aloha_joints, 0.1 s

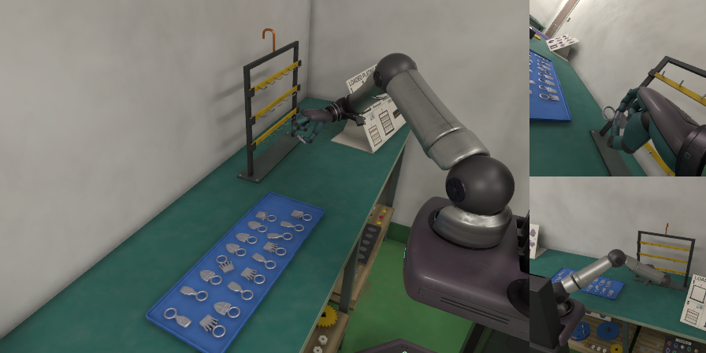R joints 46 69 -13 56 -95 -98 51, 572 -314 937, 45 48 -76, 48 59 65, 17, tips 17 25 107, 18 68 108, 6 45 62, -10 43 56, -22 42 51. Torso joints 676. Base. Camera 148 719 1496, 40 -74 -54, -89 -46 -1
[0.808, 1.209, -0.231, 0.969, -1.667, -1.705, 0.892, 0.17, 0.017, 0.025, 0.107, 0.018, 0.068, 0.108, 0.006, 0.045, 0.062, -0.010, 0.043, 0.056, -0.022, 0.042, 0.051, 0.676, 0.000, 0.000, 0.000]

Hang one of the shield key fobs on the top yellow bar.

[0.912, 1.210, -0.172, 0.960, -1.478, -1.609, 1.133, 0.02, 0.018, 0.035, 0.103, 0.019, 0.057, 0.104, 0.006, 0.045, 0.062, -0.010, 0.043, 0.056, -0.022, 0.042, 0.051, 0.676, 0.000, 0.000, 0.000]
